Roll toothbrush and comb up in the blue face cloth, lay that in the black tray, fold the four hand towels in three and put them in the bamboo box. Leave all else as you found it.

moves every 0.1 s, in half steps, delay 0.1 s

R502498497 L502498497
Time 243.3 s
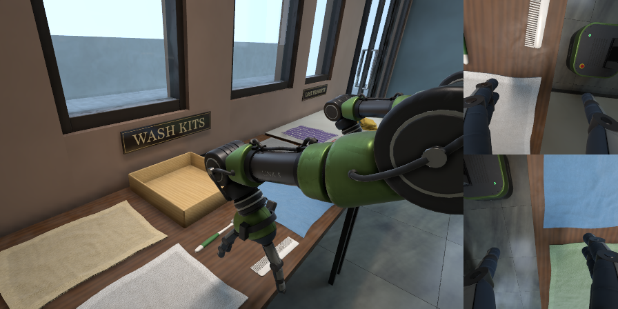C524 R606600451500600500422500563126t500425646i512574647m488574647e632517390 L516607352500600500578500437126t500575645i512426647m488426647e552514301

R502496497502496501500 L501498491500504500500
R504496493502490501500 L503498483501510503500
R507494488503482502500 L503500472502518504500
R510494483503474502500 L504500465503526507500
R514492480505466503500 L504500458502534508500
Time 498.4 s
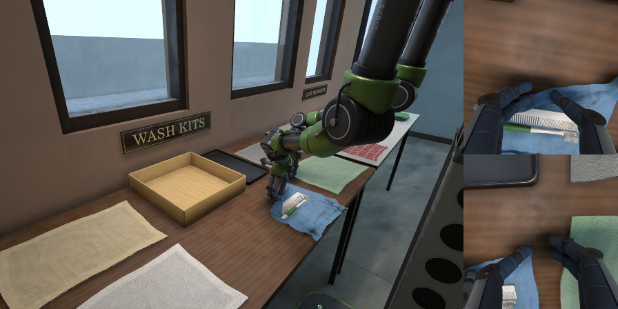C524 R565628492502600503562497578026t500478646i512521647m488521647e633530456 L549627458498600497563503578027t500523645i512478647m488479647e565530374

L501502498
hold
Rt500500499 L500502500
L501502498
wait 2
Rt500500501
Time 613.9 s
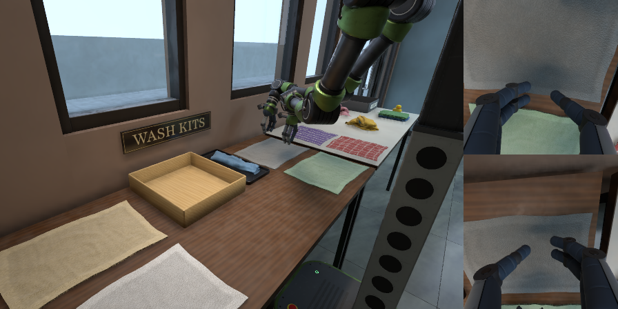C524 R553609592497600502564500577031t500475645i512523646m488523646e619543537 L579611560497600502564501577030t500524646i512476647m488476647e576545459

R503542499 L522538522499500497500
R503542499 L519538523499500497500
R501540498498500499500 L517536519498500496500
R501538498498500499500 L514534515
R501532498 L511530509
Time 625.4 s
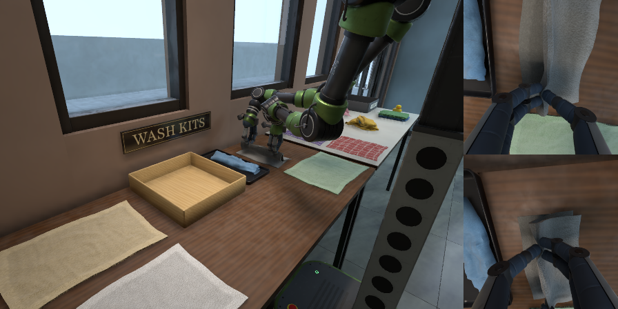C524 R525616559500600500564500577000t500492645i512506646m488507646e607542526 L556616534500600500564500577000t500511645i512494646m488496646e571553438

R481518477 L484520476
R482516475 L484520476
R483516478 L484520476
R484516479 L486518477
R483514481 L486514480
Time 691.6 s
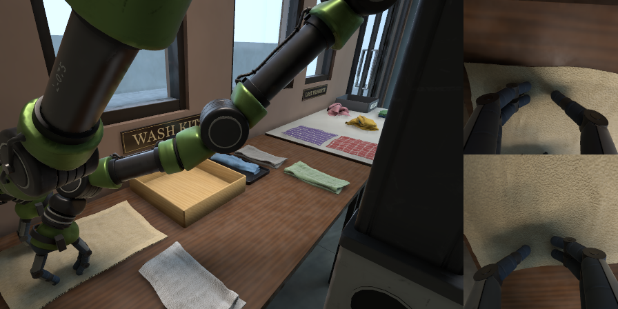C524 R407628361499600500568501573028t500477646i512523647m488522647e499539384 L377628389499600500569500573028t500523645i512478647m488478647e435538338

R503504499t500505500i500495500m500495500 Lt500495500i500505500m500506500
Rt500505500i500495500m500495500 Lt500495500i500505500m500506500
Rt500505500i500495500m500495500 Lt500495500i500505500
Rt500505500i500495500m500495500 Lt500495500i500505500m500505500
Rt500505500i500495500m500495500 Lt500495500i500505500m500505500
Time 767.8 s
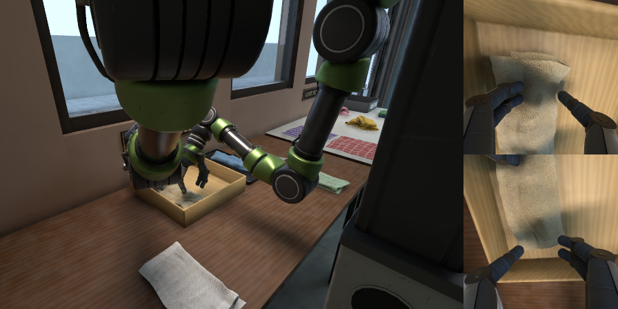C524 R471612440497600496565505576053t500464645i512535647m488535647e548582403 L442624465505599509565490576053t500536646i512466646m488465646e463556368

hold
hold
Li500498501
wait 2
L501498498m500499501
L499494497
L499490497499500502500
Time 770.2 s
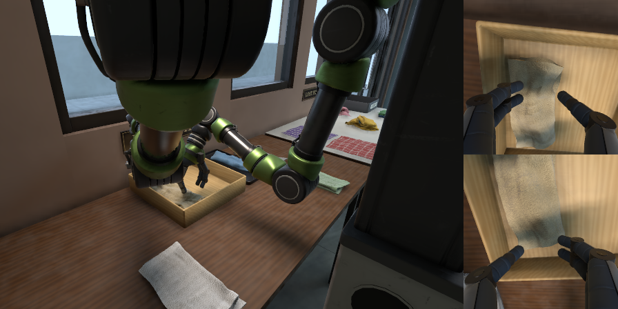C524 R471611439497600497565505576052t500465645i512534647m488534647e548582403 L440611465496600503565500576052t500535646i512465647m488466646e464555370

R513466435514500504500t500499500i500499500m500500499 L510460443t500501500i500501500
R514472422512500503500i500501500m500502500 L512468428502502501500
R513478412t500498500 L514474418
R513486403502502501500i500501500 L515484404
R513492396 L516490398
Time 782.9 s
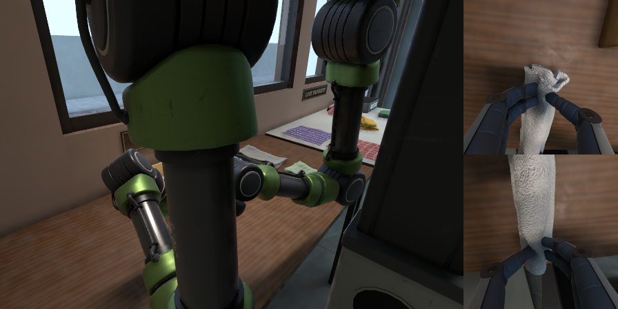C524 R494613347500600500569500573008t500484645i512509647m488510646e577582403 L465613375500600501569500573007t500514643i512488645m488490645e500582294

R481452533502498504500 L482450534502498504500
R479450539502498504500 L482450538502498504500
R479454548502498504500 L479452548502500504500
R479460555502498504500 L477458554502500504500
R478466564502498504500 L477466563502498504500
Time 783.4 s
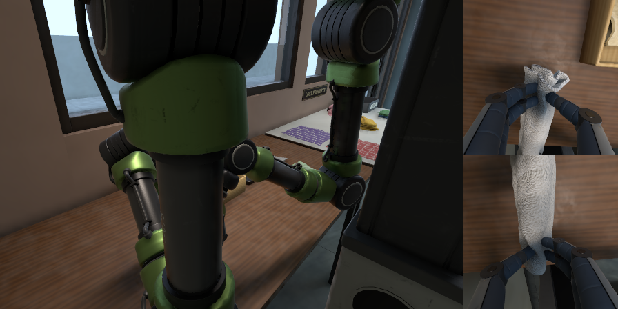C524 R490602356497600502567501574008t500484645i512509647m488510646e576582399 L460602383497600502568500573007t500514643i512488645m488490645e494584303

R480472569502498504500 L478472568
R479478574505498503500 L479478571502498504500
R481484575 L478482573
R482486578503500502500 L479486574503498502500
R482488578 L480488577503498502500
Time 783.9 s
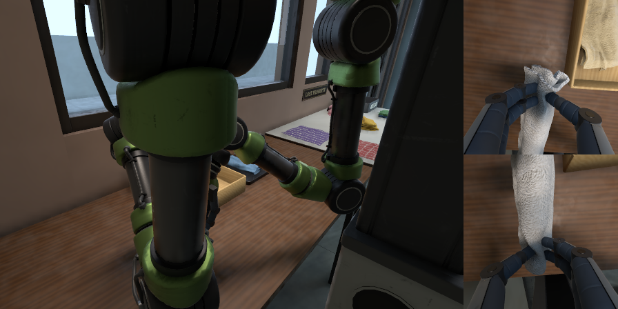C524 R484597374495600504566501575008t500484645i512509647m488510646e574583394 L454597401495600503567501574007t500514643i512488645m488490645e483583320

R483490579502498501500 L482490578
R483494579502498501500 L483492579
R485496580 L483496579
R485498580 L482496580
R485498580 L483498579502498501500
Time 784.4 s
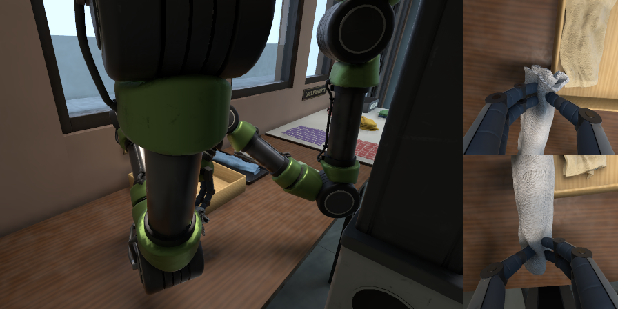C524 R480596391494600504566501575008t500484645i512509647m488510646e569583391 L450596418494600504566501575007t500514643i512488645m488490645e477579334

R485500580 L485498580
R485500580 L483498579
R485500580502498501500 L483498579
R485498580 L483498579
R485498580 L485498580
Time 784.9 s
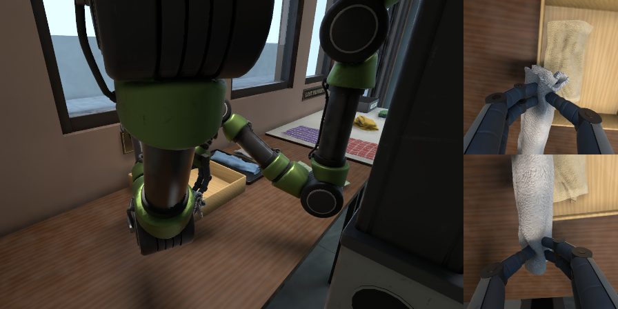C524 R477596408494600504565501576008t500484645i512509647m488510646e563584392 L446596434494600504566501575007t500514643i512488645m488490645e473574345

R485498580 L483498579
R483500579 L484500577500498500500
R486506575501498498500 L484504574t500488495
R483510571 L483508571
R484516565499498497500 L483516564501500498500
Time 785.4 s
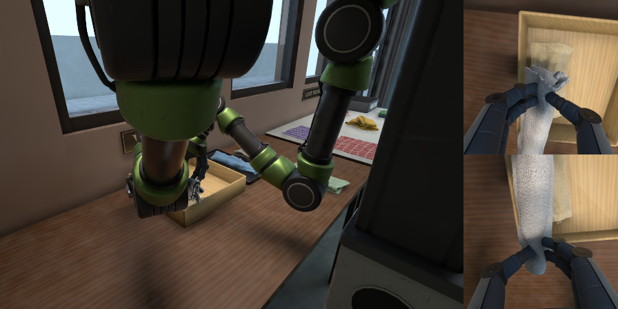C524 R473597427494600504565501576008t500484645i512509647m488510646e552583398 L442597453494600503565501576007t500514643i512488645m488490645e467563361

R482522557498500496500 L482524557500500496500
R484530546497500493500 L484530546497500493500
R486536536497500493500 L487534534497498493500
R490538524497500493500 L489536522496500495500
R494536515496500495500 L493536512498500496500
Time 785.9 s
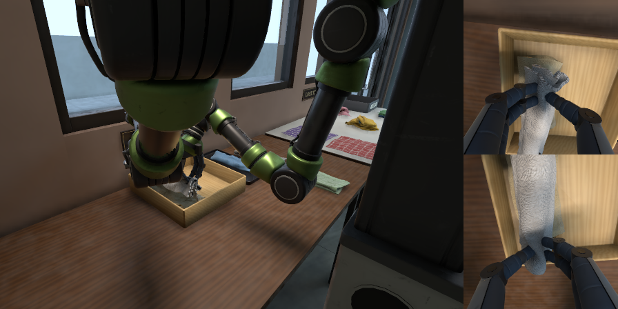C524 R470604437498600501565500576008t500484645i512509647m488510646e546582403 L439604464498600501565501576007t500514643i512488645m488490645e463554370

R497524505 L496524507
R500512500
hold
hold
hold
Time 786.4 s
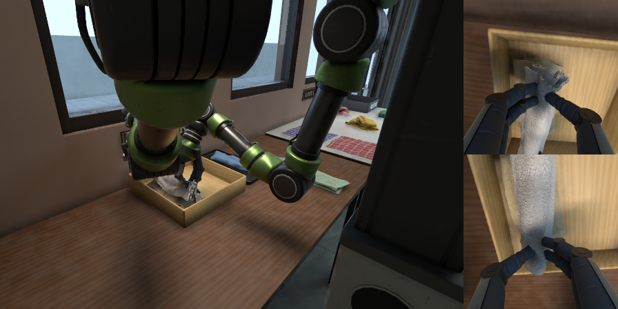C524 R469607438499600500565501576008t500484645i512509647m488510646e546582404 L438607465499600500565500576007t500514643i512488645m488490645e462552372

hold
hold
hold
R500498496 L500496496
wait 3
R501500498 L501502498
R501504498 L501504498
R501510498 L501510498
R501514498 L502512497
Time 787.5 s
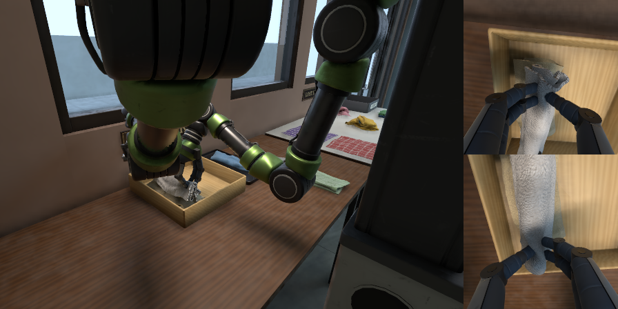C524 R469607438499600500565501576008t500484645i512509647m488510646e546582403 L438607465499600500565500576007t500514643i512488645m488490645e462552372

R501518498 L502518497499500497500
R501520498 L500520496
R501522498 L499520497
R501520498501502498500 L501522498
R501520498 L503522499
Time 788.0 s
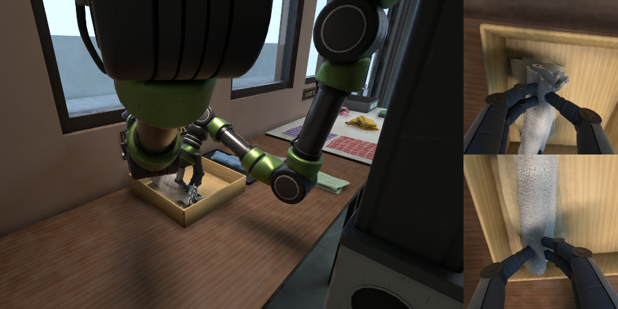C524 R469612438500600500565501576008t500484645i512509647m488510646e547582403 L438611465501600499565500576007t500514643i512488645m488490645e462551372

R501520498 L503522499
R503520499 L503518499
R503518499 L501518498
R503514499 L501514498
R501510498 L501510498
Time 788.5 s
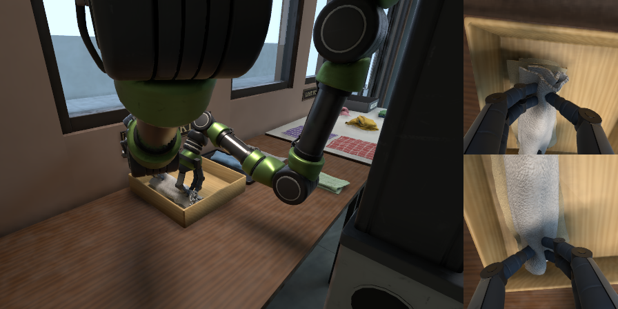C524 R470616438500600500565500576008t500484645i512509647m488510646e548582402 L439616465501600499565500576007t500514643i512489645m488490645e462551373

L501504498
R501502498
hold
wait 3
R501502498 L502502497
R501506498 L502506497
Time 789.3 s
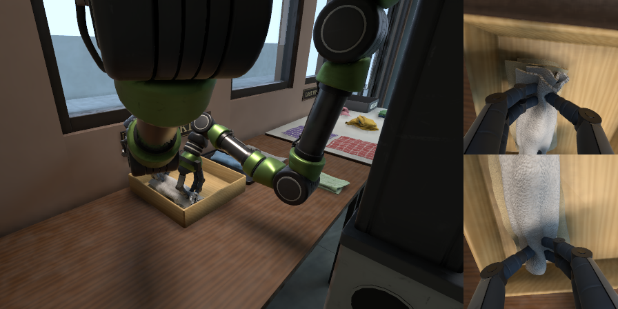C524 R470618439500600500565500576008t500484645i512509646m488510646e549582402 L439618465500600500565500576007t500514643i512489645m488490645e462550373

R501510498 L501510498
R501512498 L501510498
R501510498 L501508498
R501508498 L501506498
hold
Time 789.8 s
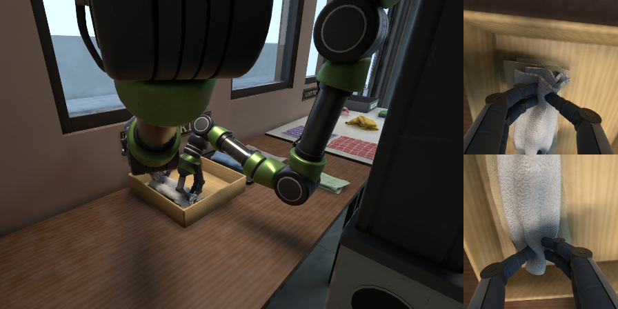C524 R470620439500600500565500576008t500484645i512509646m488510646e549582402 L439620465500600500565500576007t500514643i512489645m488490645e462550374

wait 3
R501502498500500500500 L501502498
hold
hold
R501498498 L501498498
R504496498 L501494498
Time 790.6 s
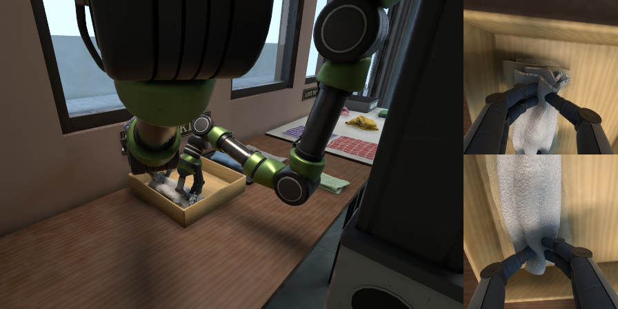C524 R469620439500600500565500576008t500484645i512509646m488510646e549582401 L439620465500600500565500576007t500514643i512489645m488490645e461550374

R501496498
hold
R501498498
hold
hold
Ri500487494m500488495
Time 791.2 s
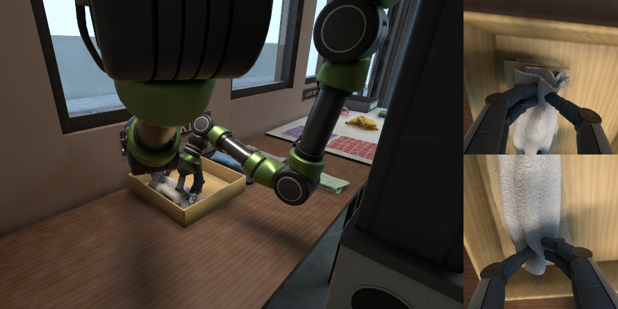C524 R470619439500600500565500576008t500484645i512509646m488510646e549582402 L439619465500600500565500576007t500514643i512489645m488490645e462550374

Rt500508496i500496497m500497497 Lt500497499i500502499m500500499
Rt500491500i500514500m500514500 Lt500512502i500486501m500485501
Rt500479501i500524501m500525501 Lt500523502i500476501m500475501
Rt500477501i500528500m500526500 Lt500524502i500475501m500474501
Rt500479500i500525499m500518500 Lt500521501i500478500m500478500
Rt500486499i500512499m500508499 Lt500508500i500491500m500491500
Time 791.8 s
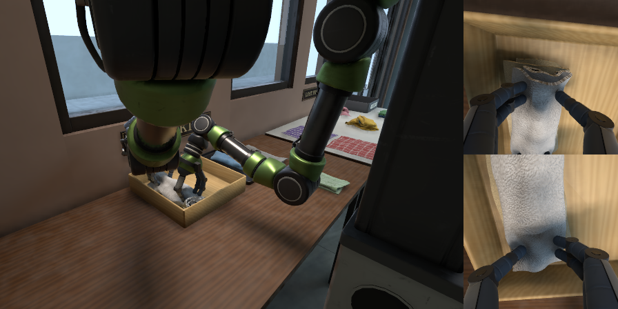C524 R470619439500600500565500576050t500465646i512532647m488533647e549583402 L439619465500600500565500576051t500535645i512467647m488467646e462550374

Rt500491499i500503500m500502500 Lt500501500i500498500m500498500
Rt500498500m500499500
Rt500511500i500493500m500494500 Lt500491499i500507500m500507500
Rt500519499i500489499m500489499 Lt500484497i500512498m500512498
Rt500521497i500487498m500487498 Lt500484497i500513498m500513498
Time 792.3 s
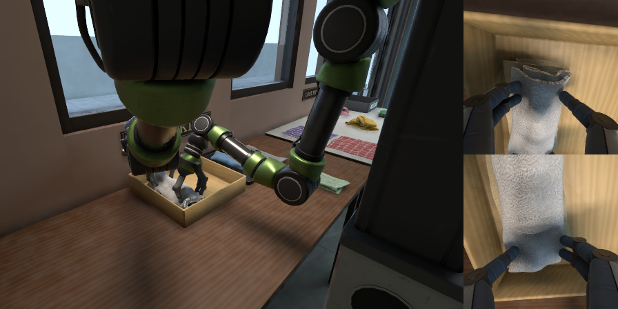C524 R470619439500600500565500576058t500461645i512536646m488535646e549583401 L439619465501600500565500576054t500535645i512464647m488464646e462550374

Rt500515497i500489498m500488498 Lt500490498m500509499
R501500498t500508499i500492499m500492499 Lt500497500i500505500m500505500
R501502498t500502501i500496501 L499500497t500500501m500503501
Rt500499502m500498501 L500502496t500501502i500501501m500501501
R501504498 L500504496t500501501
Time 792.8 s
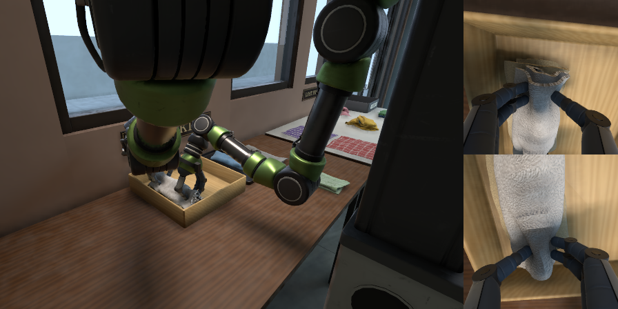C524 R470619439500600500565500576028t500478643i512524645m488522645e549583401 L439620465500600500565500576032t500524644i512474645m488475645e462550374

R499504497t500499501 L502504497t500501501
R499506497t500499501 L501504498
hold
R501504498t500499501i500500501m500500501 L501502498t500501500
hold
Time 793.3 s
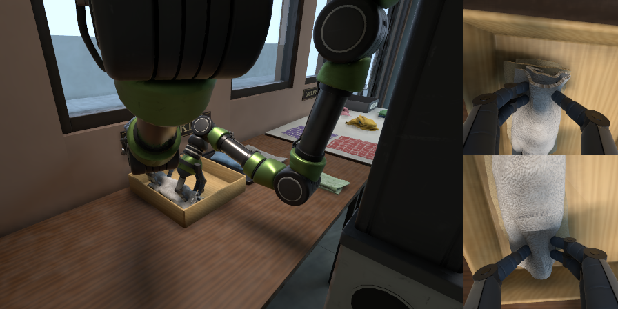C524 R470620439500600500565500576029t500476645i512523646m488522646e549583401 L439621465500600500565500576034t500526645i512474646m488475646e461549374

Lm500500501
Rm500499500 Li500500501
Lt500501501
hold
hold
Lt500499500
Li500501500
hold
Lm500501500
R499498497 L500498496
R499494497 L500496496
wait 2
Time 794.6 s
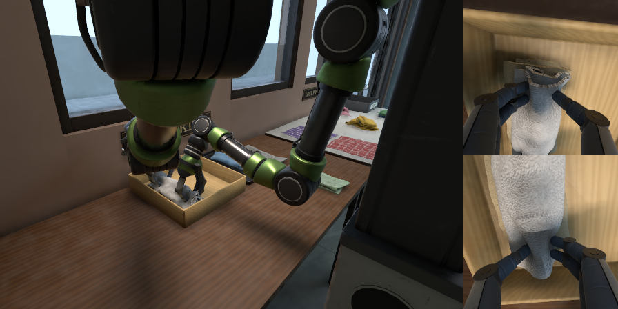C524 R470620439500600500565500576030t500476645i512523647m488522646e549583401 L439621465500600500565500576035t500526645i512474647m488475647e461550374

L501498498
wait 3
Rt500496500i500503500m500504500 Lt500503500i500497500m500497500
Rt500489500i500511500m500512500 Lt500510500i500491500m500490500
Rt500484500i500516500m500517500 Lt500514500i500487500m500486500
Ri500515500m500515500 Lt500513500i500488500m500487500
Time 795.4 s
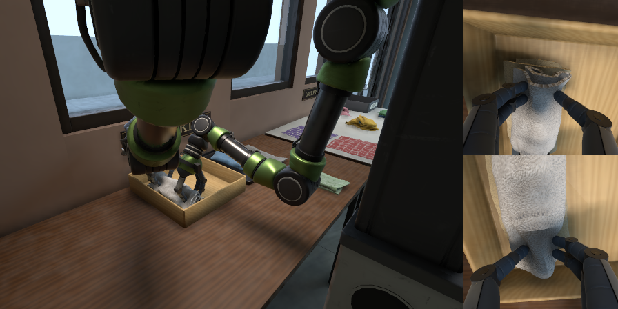C524 R470620439500600500565500576042t500469646i512529647m488528647e549583401 L439620465500600500565500576044t500531645i512470647m488470647e461550374

Ri500512500 Lt500508500
Ri500505500 Lt500503500
Ri500501500 Lm500499500
Ri500498500
hold
Ri500499500
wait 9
R504492500t500491500i500508500m500508500 L503492499t500508500i500491500m500492500
R505488503t500483500i500516500m500517500 L504488500t500517500i500483500m500483500
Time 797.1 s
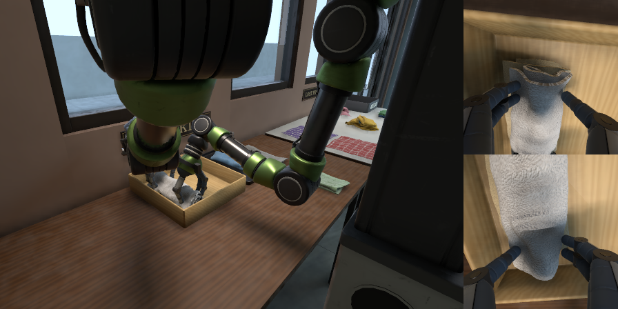C524 R470620439500600500565500576064t500459645i512540647m488540647e549583401 L439620465500600500565500576064t500541645i512460647m488460647e461550374

R507488504t500478500i500522500m500522500 L507488504t500522500i500478500m500478500
R506494506 L507492504
R506496506 L506496506i500491499
R506498506 L507498504
R507498504 L507498504
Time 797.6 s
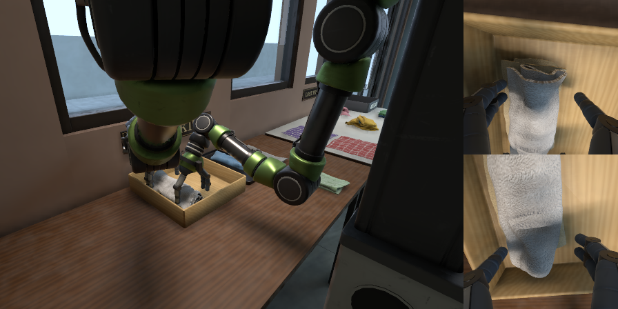C524 R471619440500600500565500576108t500437646i512562647m488562647e549582402 L440619466500600500565500576108t500563646i512438647m488438647e462549374

R507498504 L507498504
R507498504 L507498504
R508498507 L507498504
R508500507 L508498507
R508500507 L508498507
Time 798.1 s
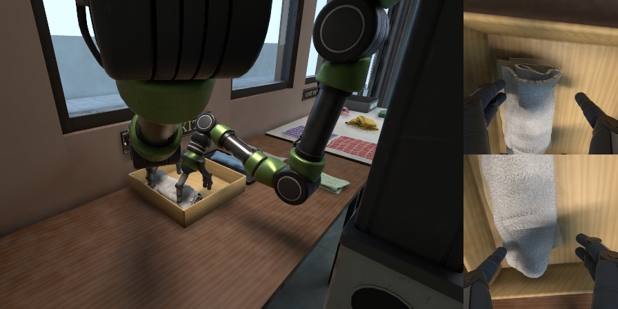C524 R472618442500600500565500576109t500436646i512563647m488563647e549582402 L441619468501600499565500576110t500564646i512437646m488437647e462547376

R506500506 L509498505
R507498504 L507498504
R503502502 L504500500
R503506499 L503504499
R501510498 L501508498
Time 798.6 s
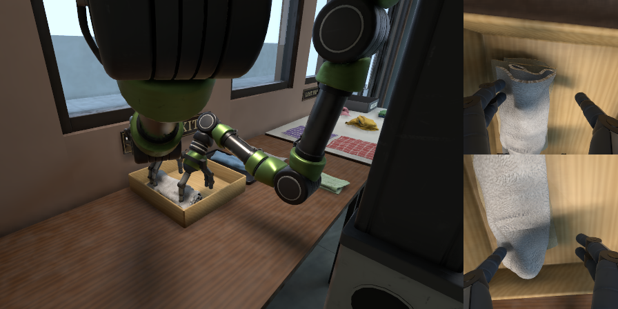C524 R473619443500600500565500576109t500436646i512563647m488563647e549583402 L442619470500600499565500576110t500564646i512437646m488437647e462545378

R501510498 L501510498
R499508497 L500508496
hold
hold
hold
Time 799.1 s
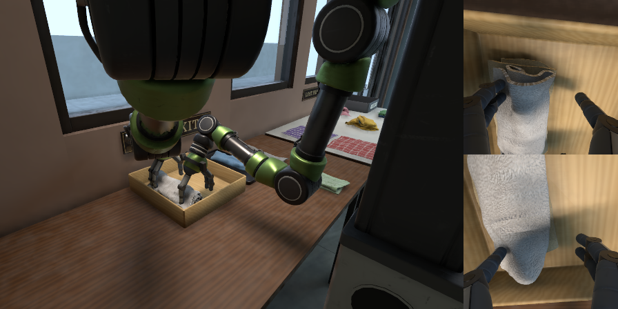C524 R473621443500600500565500576109t500436646i512563647m488563647e550583402 L442621470501600500565500576110t500564646i512437646m488437647e462544379

hold
R501498498
hold
L502498497
R501500498 L502500497
hold
L502500497
R499500497 L500500496
L500502496
